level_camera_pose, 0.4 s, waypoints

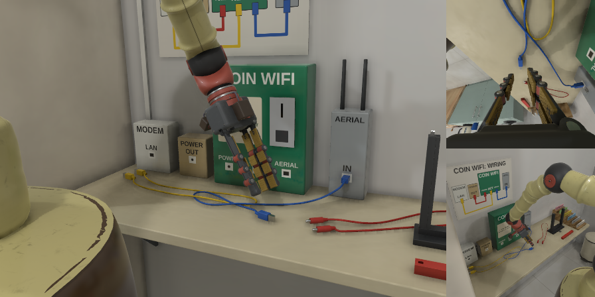R 66 272 757, 37 87 -34, 69 -1 72, 33. Camera 350, -1 25 97, 100 3 0
R517568439537587466569499572033

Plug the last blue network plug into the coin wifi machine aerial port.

R516582439525594477569499572033
